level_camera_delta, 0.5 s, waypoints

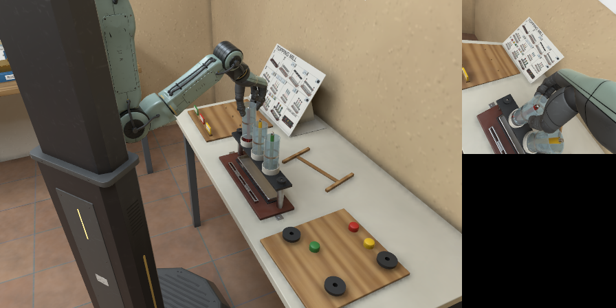R 51 635 1174, 0 100 0, 67 0 75, 44, tips 20 25 149, 31 88 150, 8 88 149, -13 52 67. Base. Camera 898, -1 58 82, 100 2 0

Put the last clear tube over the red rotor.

R500506500500500500486t501521496i499490498m500489497r500500500 B500500500
